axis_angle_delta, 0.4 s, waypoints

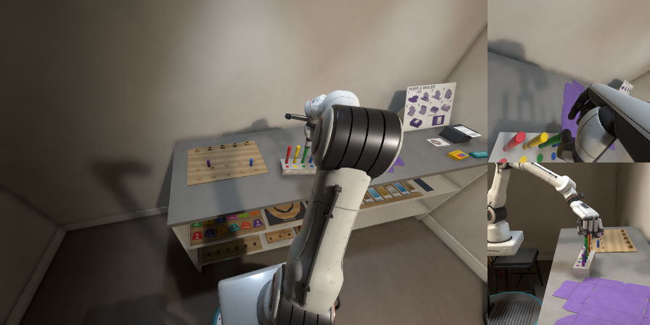R 642 -364 968, -2 -10 -100, 76 -65 5, 13, tips 25 42 155, 25 91 157, 9 62 104, -14 58 89, -30 56 82. Base. Camera 22 135 1519, 70 -17 -69, -24 -97 0

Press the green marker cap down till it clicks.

position: -0.2 0.0 -1.8; rotation: -0.22 0.97 -0.06 0.3; gripper: 1.3; thumb: 0.0 0.0 0.0; index: 0.0 0.0 0.0; middle: -0.1 0.0 0.2; ring: 0.0 0.0 0.4; little: 0.1 0.0 0.2
base: 0.0 0.0 0.0
